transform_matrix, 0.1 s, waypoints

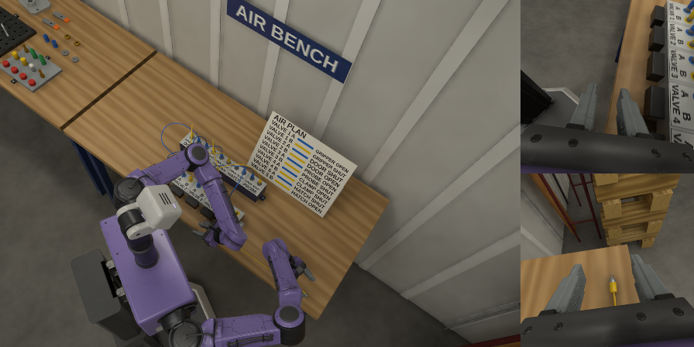R 539 -240 104, 37 -71 -59, -88 -47 1, 64. L 271 152 76, -41 64 -65, 85 53 -1, 30. Base. Camera 63 -406 1657, 30 38 -87, 88 -46 11
right matrix: 0.287 -0.884 0.370 0.539 -0.519 -0.468 -0.715 -0.240 0.805 0.013 -0.593 0.104; gripper: 0.064
left matrix: -0.336 0.850 -0.406 0.271 0.554 0.527 0.644 0.152 0.762 -0.009 -0.648 0.076; gripper: 0.030
base: 0.000 0.000 0.000

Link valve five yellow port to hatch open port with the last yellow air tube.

right matrix: 0.266 -0.887 0.379 0.542 -0.508 -0.463 -0.727 -0.238 0.819 0.001 -0.573 0.072
left matrix: -0.328 0.849 -0.414 0.272 0.536 0.528 0.659 0.156 0.778 -0.006 -0.628 0.066
